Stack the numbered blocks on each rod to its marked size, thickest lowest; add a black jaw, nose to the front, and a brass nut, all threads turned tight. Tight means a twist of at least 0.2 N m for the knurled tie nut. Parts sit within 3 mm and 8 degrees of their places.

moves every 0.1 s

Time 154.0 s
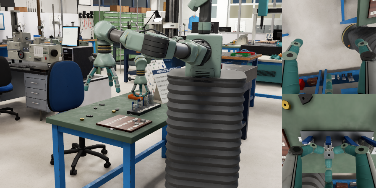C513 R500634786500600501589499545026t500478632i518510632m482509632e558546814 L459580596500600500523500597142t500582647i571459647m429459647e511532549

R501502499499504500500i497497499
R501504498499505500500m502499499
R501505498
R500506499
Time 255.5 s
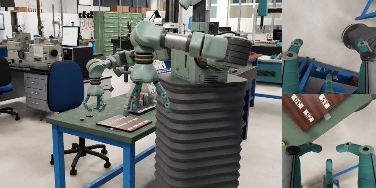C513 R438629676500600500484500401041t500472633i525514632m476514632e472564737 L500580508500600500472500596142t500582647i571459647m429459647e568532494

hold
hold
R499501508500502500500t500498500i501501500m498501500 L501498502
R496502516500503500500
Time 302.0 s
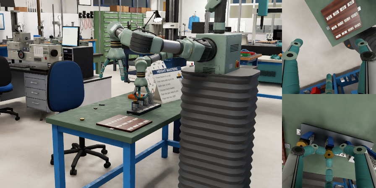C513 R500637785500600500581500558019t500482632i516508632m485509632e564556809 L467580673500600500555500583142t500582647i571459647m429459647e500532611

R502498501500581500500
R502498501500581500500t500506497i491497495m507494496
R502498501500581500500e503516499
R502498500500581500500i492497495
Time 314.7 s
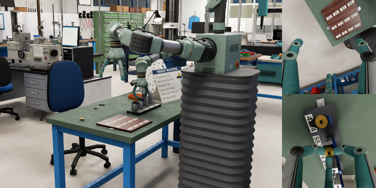C513 R501638786501600500486500599017t500482632i515511632m489506630e563553809 L466580673500600500555500583142t500582647i571459647m429459647e499532611

R503498497500575501500t500517488i477484480m518490484
R502498497500575501500i478485480
R501498497500575500500t500516489i479485481m517491485
R501498497500575500500i479485482m517491486
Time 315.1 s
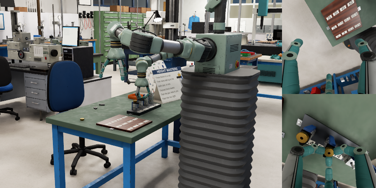C513 R502638785500600500563500578017t500482632i515511632m489506630e564556810 L466580673500600500555500583142t500582647i571459647m429459647e500532611

R500498497500575500500
R499498498500575501500
R499498498500575501500t500515490i480485483m516492487
R499498499501575500500
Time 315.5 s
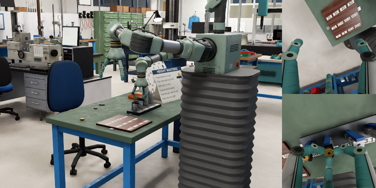C513 R501638784500600500600500506017t500482632i515511632m489506630e565559810 L466580673500600500555500583142t500582647i571459647m429459647e500532611

R498498500501575500500
R498498500500575500500m516492488
R498498501500575500500e501517495
R499498502500575500500
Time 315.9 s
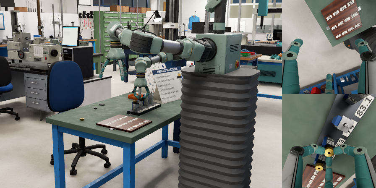C513 R500638784500600500572500431017t500482632i516510632m489506630e565563809 L466580673500600500555500583142t500582647i571459647m429459647e500532611

R499498503500575500500
R499498503501575500500t500513491i482486485m513494490
R500498504501575500500t500510493i485488488m510496493
R501498504501575500500
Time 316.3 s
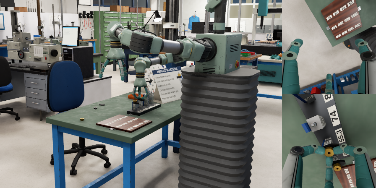C513 R499638785500600500498500400018t500481632i517510632m489507630e565567808 L466580673500600500555500583142t500582647i571459647m429459647e500532611

R501498504500574500500t500512492i482488486m511494492
R502498504500568500500t500511493i483489488m508494494
R503498503500561500500t500512491i480489485m510493492
R503498503500555500500t500514490i478489483m510491491
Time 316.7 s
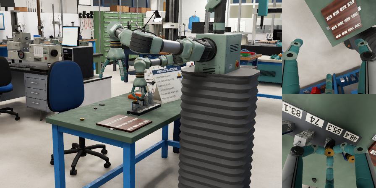C513 R499638786500600500430500429018t500482632i519508633m491508630e566571807 L466580673500600500555500583142t500582647i571459647m429459647e499532611

R504498502500552500500i476489482m511490490
R504498502500551500500
R504498501500549500500m510490491
R503498501500536500500i475491483m509488491
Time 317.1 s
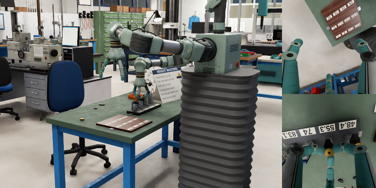C513 R499638786500600500403500477019t500481632i520505632m492511630e567574807 L466580673500600500555500583142t500582647i571459647m429459647e500532611

R503498501500521500500i474494483
Rm507485491
Ri475493483m505484492
hold
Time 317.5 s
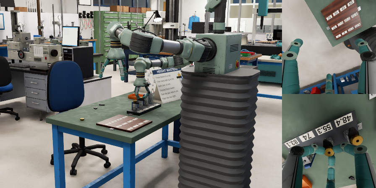C513 R500638787500600500400500494019t500481632i519508633m494512630e568575807 L466580673500600500555500583142t500582647i571459647m429459647e500532611

hold
Rt500507495i487496492m504493496
Rt500500499i500499500m501500500
Rt500498500i501500500m499501500
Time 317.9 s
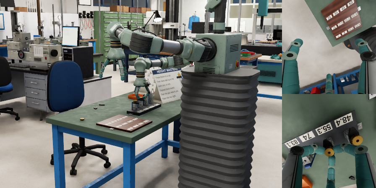C513 R500638787500600500400500495021t500481632i520508633m494512630e568575807 L466580673500600500555500583142t500582647i571459647m429459647e500532611

Rt500497500i502500500m497501500
Rt500496500i502501500m496501500
Rt500492501i505504499m488504501
Rt500493500i507506499m486503502
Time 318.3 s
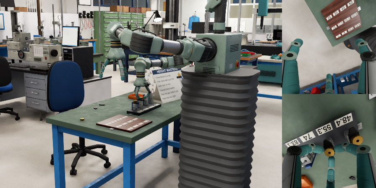C513 R500638787500600500400500495032t500474633i524511633m487515631e568575807 L467580673500600500555500583142t500582647i571459647m429459647e500532611

Ri504505500m487501502
Ri500502500
hold
Rm498500500
Ri499500500
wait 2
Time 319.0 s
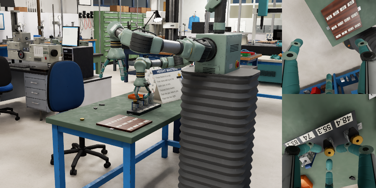C513 R500638787500600500400500495041t500471632i525514633m476515632e568575807 L466580673500600500555500583142t500582647i571459647m429459647e499532611

R501496500m500499500
R502490500500499500500
R502486500500496500500
R502485500500491500500
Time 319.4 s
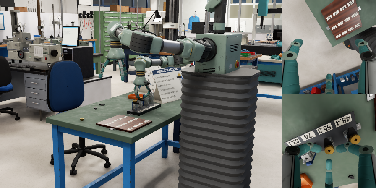C513 R500636786500600500400500494041t500471632i525514633m476514632e568574807 L466580673500600500555500583142t500582647i571459647m429459647e499532611

R502486500500485500500
R501486500500479500500
R501486500500474500500
R501486500500472500500
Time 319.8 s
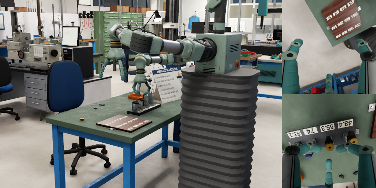C513 R500631786500600500405500470041t500471632i525514633m476514632e567570809 L466580673500600500555500583142t500582647i571459647m429459647e500532611

R502486500500472500500
R502487500500475500500
R502490501500480500500
R502492501500485500500
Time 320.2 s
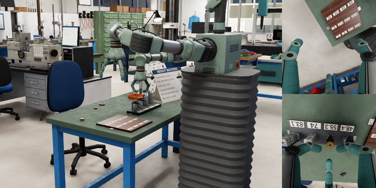C513 R500628787500600500416500446041t500471632i525514633m476514632e567566810 L466580673500600500555500583142t500582647i571459647m429459647e500532611

R502495501500490500500
R502496500
hold
hold
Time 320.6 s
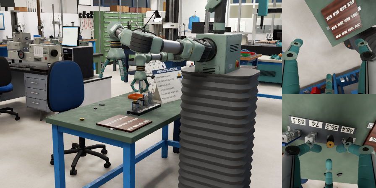C513 R500627787500600500420501440041t500471632i525514633m476514632e567565810 L466580673500600500555500583142t500582647i571459647m429459647e500532611

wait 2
B500500504
B500499510
B500498518
B501497526
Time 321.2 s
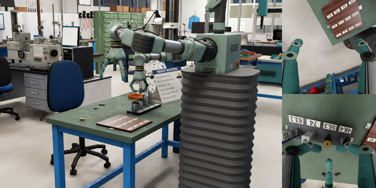C513 R498627785500600500421501439041t500471632i525514633m476514632e564565809 L467580670500600500554500584142t500582647i571459647m429459647e502532608

B501496533
B501495539
B501494546
B501494553
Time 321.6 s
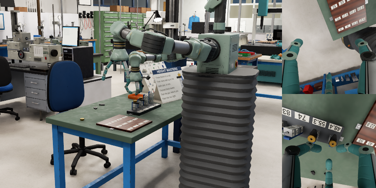C513 R490627772500600500429501430041t500471632i525514633m476514632e552565805 L473580655500600500543500590142t500582647i571459647m429459647e514532598

B501493559
B501493563
B502492568
B502491573
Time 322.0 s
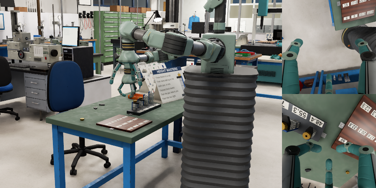C513 R480627750500600501443501418041t500471632i525514633m476514632e535565795 L485580632500600500525500597142t500582647i571459647m429459647e537532585

B502491577
B502491579
B502491581
B502490583
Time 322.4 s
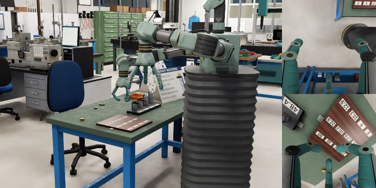C513 R473627722500600501464501407041t500471632i525514633m476514632e517565778 L506580608500600500502500600142t500582647i571459647m429459647e567532574

B502490585
B502490585
B502490584
B502490583
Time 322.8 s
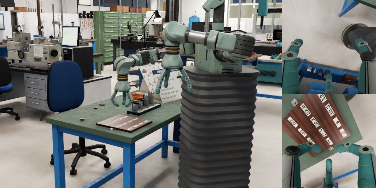C513 R474627690500600501489501401041t500471632i525514633m476514632e502565755 L535580588500600500477500597142t500582647i571459647m429459647e602532571

B502491582
B502491580
B502491576
B502491572
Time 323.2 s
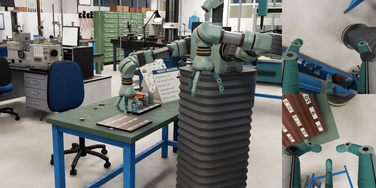C513 R482627661500600501513501401041t500471632i525514633m476514632e494565731 L565580577500600500454500589142t500582647i571459647m429459647e635532576

B502492568
B501493564
B501493558
B501494552
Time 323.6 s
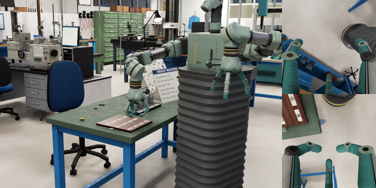C513 R493627640500600501532501405041t500471632i525514633m476514632e492565711 L591580573500600500438500579142t500582647i571459647m429459647e660532586

B501495546
B501495539
R500499501 B501496532
B501497525
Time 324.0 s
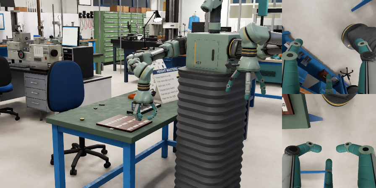C513 R503627628500600501543501410041t500471632i525514633m476514632e492565698 L608580573500600500429500570142t500582647i571459647m429459647e674532594

B500498518
B500499510
hold
hold
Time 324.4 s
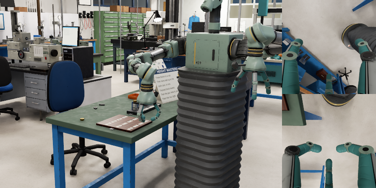C513 R506627625500600501546501411041t500471632i525514633m476514632e493565694 L613580574500600500427500568142t500582647i571459647m429459647e678532597

hold
R496499509500499500500t500499500i501501500m498501500
R493500517500498500500
R487502528500497500500
